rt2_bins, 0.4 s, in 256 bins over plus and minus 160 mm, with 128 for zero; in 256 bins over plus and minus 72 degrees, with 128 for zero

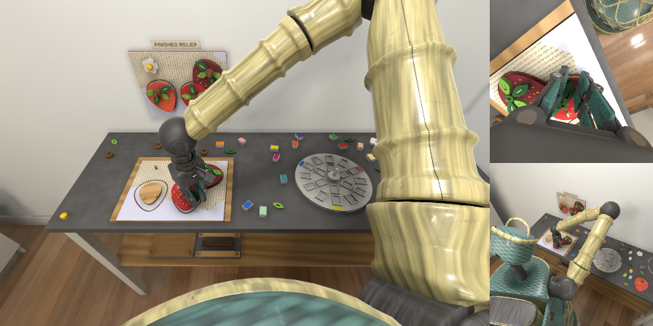R 551 -41 54, 0 -1 -100, -35 94 -1, 20. Base. Head -22 46. Camera 125 -30 610, 64 -26 -72, -37 -93 0

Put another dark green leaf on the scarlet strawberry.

0 128 128 126 128 128 128 222 128 128 128 128 128
